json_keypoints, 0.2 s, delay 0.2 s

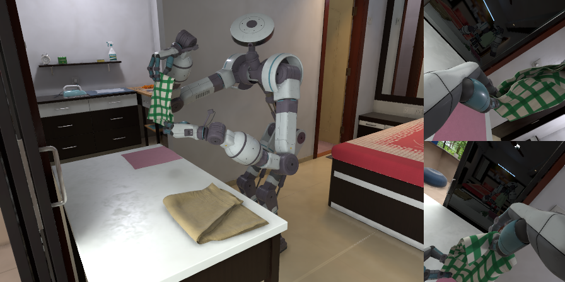R 728 17 1263, 34 3 -94, 94 9 34, 0, tips 23 48 152, 37 66 154, 6 69 154. L 725 75 1043, 16 -99 2, -99 -16 -2, 0, tips 20 -49 154, 30 -66 156, 6 -60 154. Base. Camera 1290 1363 1394, -51 -81 -30, -84 54 -3
{"right": {"points": [687.9, 13.4, 1376.1, 719.1, 16.5, 1259.9, 737.8, 18.3, 1266.6], "thumb": [23.5, 47.7, 152.5], "index": [36.9, 66.1, 153.7], "middle": [5.8, 68.5, 154.3]}, "left": {"points": [705.3, 193.3, 1041.1, 714.8, 73.3, 1042.7, 734.5, 76.5, 1043.0], "thumb": [20.2, -48.9, 153.8], "index": [30.2, -65.6, 155.7], "middle": [6.1, -59.8, 153.8]}, "base": [0.0, 0.0, 0.000]}

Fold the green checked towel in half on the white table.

{"right": {"points": [689.2, 15.6, 1375.8, 720.3, 18.7, 1259.6, 739.1, 20.5, 1266.3], "thumb": [25.8, 79.7, 138.4], "index": [29.3, 47.2, 144.7], "middle": [6.1, 58.4, 148.8]}, "left": {"points": [710.1, 237.6, 1079.0, 717.0, 117.7, 1070.2, 736.8, 120.5, 1070.9], "thumb": [25.6, -86.9, 135.8], "index": [28.0, -38.5, 142.8], "middle": [7.0, -49.9, 148.0]}, "base": [0.1, 0.0, 0.000]}
